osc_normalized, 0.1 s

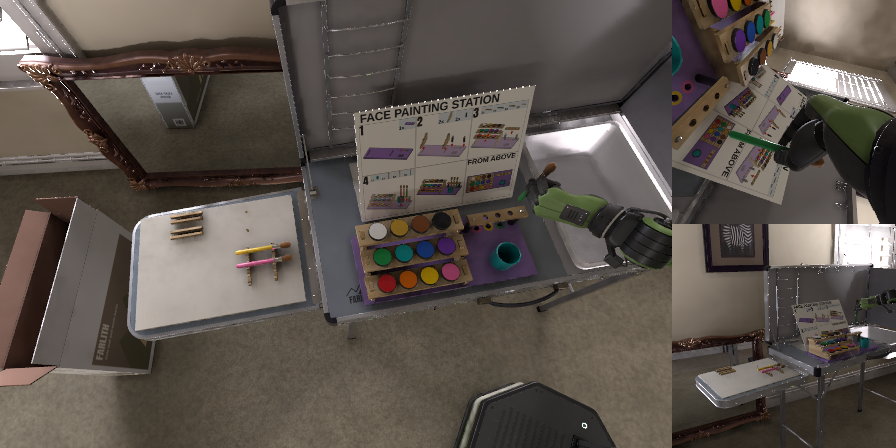R 520 -453 1020, 40 -81 -42, 90 44 1, 1, tips 15 35 124, 16 56 125, 6 45 63, -10 43 56. Base. Camera 708 79 1691, 20 -36 -91, -89 -45 -2

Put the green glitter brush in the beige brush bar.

[-0.001, 0.006, 0.002, 0.000, 0.000, 0.000, 0.99, 0.000, 0.000, 0.000, 0.000, 0.000, 0.000, 0.000, 0.000, 0.000, 0.000, 0.000, 0.000, 0.005, 0.000, 0.003]
